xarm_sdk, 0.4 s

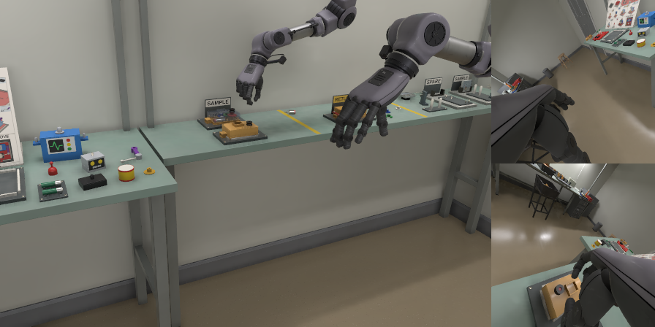R 309 -335 119, 0 -1 -100, 82 57 -1, 21, tips 15 22 108, 23 71 110, 5 44 74, -11 40 66, -27 37 59. L 435 380 272, 0 0 -100, -100 0 0, 96, tips 15 12 123, 26 -105 124, 5 -106 125, -16 -106 122, -40 -102 103. Base. Camera 1027 1029 587, -41 -81 -41, -90 44 3
right.set_servo_cartesian([309.4, -335.4, 119.2, -179.7, 0.6, 124.7])
right.set_gripper_position(183)
right.move_thumb(15.3, 21.9, 108.4)
right.move_index(23.1, 71.3, 109.6)
right.move_middle(5.0, 43.7, 73.8)
right.move_ring(-11.3, 40.1, 65.7)
right.move_little(-27.0, 37.3, 59.2)
left.set_servo_cartesian([435.3, 380.3, 272.0, 180.0, 0.0, -90.0])
left.set_gripper_position(850)
left.move_thumb(15.0, 12.0, 123.1)
left.move_index(25.9, -105.4, 124.4)
left.move_middle(5.0, -106.2, 125.3)
left.move_ring(-16.1, -106.3, 121.7)
left.move_little(-39.7, -102.0, 103.2)
base.move(0.0, 0.0, 0.0)

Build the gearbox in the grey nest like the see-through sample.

right.set_servo_cartesian([282.1, -354.2, 156.8, -179.7, 0.4, 124.7])
right.set_gripper_position(280)
right.move_thumb(15.3, 14.2, 109.4)
right.move_index(24.0, 78.7, 110.6)
right.move_middle(5.0, 43.8, 73.9)
right.move_ring(-11.6, 40.0, 65.2)
right.move_little(-27.3, 37.6, 58.5)
left.set_servo_cartesian([435.0, 379.7, 271.5, 180.0, 0.0, -90.0])
base.move(0.1, 0.1, 0.0)
